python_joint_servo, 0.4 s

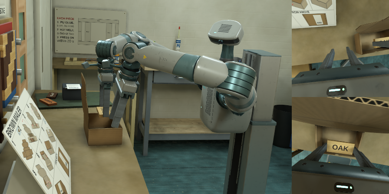R joints 114 -5 -102 65 118 -88 61, 622 130 114, 0 -1 -100, 10 -99 1, 109. L joints 134 61 -119 103 110 -80 45, 594 382 153, 23 -14 -96, 10 -98 17, 50. Torso joints 559. Base. Camera 674 1583 551, -15 -96 -25, -99 14 6
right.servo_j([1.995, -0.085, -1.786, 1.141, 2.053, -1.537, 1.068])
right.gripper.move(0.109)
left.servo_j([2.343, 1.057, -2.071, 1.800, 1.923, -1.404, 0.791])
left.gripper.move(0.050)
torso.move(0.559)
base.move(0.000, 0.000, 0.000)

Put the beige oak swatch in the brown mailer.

right.servo_j([1.989, -0.110, -1.790, 1.112, 2.052, -1.529, 1.063])
right.gripper.move(0.094)
left.servo_j([2.343, 1.057, -2.071, 1.799, 1.925, -1.404, 0.791])
